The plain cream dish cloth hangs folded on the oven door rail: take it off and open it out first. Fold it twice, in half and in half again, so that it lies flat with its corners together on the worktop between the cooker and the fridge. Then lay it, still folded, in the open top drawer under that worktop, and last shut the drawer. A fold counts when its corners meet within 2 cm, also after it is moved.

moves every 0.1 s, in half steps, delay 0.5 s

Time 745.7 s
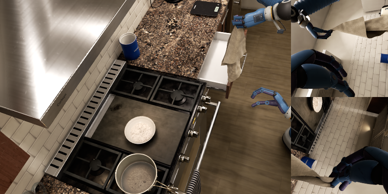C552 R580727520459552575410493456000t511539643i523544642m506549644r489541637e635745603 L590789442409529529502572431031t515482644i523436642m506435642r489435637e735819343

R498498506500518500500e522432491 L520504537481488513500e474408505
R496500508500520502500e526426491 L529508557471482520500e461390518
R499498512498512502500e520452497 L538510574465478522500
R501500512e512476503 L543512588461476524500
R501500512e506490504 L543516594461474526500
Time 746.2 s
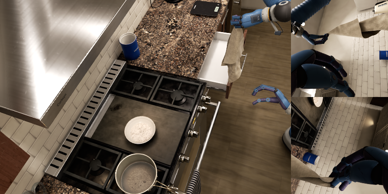C552 R579727521466552578407494464000t511539643i523544642m506549644r489541637e638735604 L592789447405525521501566425031t515482644i523436642m506435642r489435637e733791336

R500498508e506488500 L541512596461474526500
Re506486498 L541514594461474526500
L541512592461474526500
L541510590461474526500
L537512590461474526500
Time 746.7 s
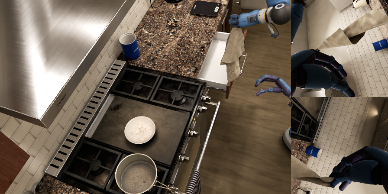C552 R578728524474552581404493474000t511540643i523544642m506549644r489541637e644721604 L601792464400508498506542409031t515482644i523436642m506435642r489435637e722764343

L527506589465476524500
R504494498 L516502583469478522500t500499500m500501500
L508496574477484517500e447500603
L501494566483488513500m501500500r500501500e459498590
L495490562485490511500i500501500m500501500
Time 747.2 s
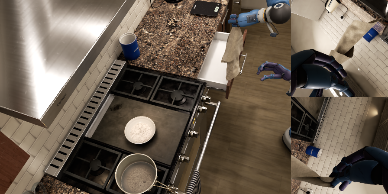C552 R578729525474552581404493474000t511540643i523544642m506549644r489541637e646718605 L611795488405479476522511403031t515482644i523436642m506435642r489435637e699752368

L491490563485490511500t500499500i501500500m499500500
L487490563485490511500t500495501i500502500m500501500
L487488565485490511500t500499500i500499500m500499500r500501500
L489488565485490511500i500501500m500501500e481478593
L491490555486492509500m500501500e487464597
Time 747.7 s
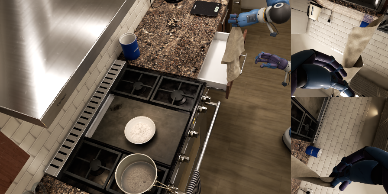C552 R578728525474553581404493474000t511540643i523544642m506549644r489541637e646717605 L613794508415457469537493407030t515481644i523436642m506436642r489435637e682751396

L498492530492496504500e495474556
L502490506498498502500e499492514
hold
L502498494
hold
